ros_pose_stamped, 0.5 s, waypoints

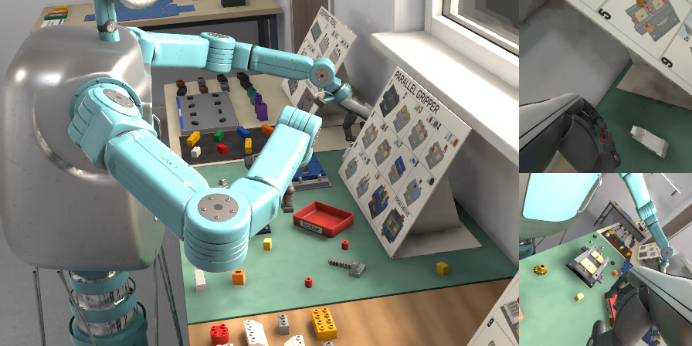R 390 -160 134, 0 0 -100, 0 100 0, 27, tips 16 18 107, 16 76 108, 7 44 74. L 694 319 30, 1 0 -100, -95 31 -1, 8, tips 17 -30 106, 18 -62 108, 6 -44 66. Base. Camera 199 -1359 773, 11 90 -42, 99 -15 -6
right_pose: {position: {x: 0.3903, y: -0.1601, z: 0.1341}, orientation: {x: 0.000, y: -1.000, z: 0.000, w: 0.000}}
right_gripper: {position: 0.0274}
right_thumb: {thumb_x: 0.0159, thumb_y: 0.0175, thumb_z: 0.1068}
right_index: {index_x: 0.0161, index_y: 0.0761, index_z: 0.1079}
right_middle: {middle_x: 0.0067, middle_y: 0.0438, middle_z: 0.0739}
left_pose: {position: {x: 0.6936, y: 0.3194, z: 0.0298}, orientation: {x: -0.586, y: 0.810, z: -0.004, w: 0.006}}
left_gripper: {position: 0.0084}
left_thumb: {thumb_x: 0.0175, thumb_y: -0.0299, thumb_z: 0.1064}
left_index: {index_x: 0.0178, index_y: -0.0623, index_z: 0.1077}
left_middle: {middle_x: 0.0062, middle_y: -0.0443, middle_z: 0.0664}
base: {forward: 0.0000, left: 0.0000, turn_left: 0.000}

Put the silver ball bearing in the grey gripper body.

right_gripper: {position: 0.0270}
right_thumb: {thumb_x: 0.0158, thumb_y: 0.0174, thumb_z: 0.1068}
right_index: {index_x: 0.0156, index_y: 0.0762, index_z: 0.1079}
right_middle: {middle_x: 0.0067, middle_y: 0.0438, middle_z: 0.0741}
left_pose: {position: {x: 0.6257, y: 0.3255, z: 0.0720}, orientation: {x: -0.503, y: 0.864, z: -0.006, w: 0.007}}
left_gripper: {position: 0.0043}
left_thumb: {thumb_x: 0.0173, thumb_y: -0.0311, thumb_z: 0.1056}
left_index: {index_x: 0.0188, index_y: -0.0583, index_z: 0.1067}
left_middle: {middle_x: 0.0062, middle_y: -0.0442, middle_z: 0.0654}
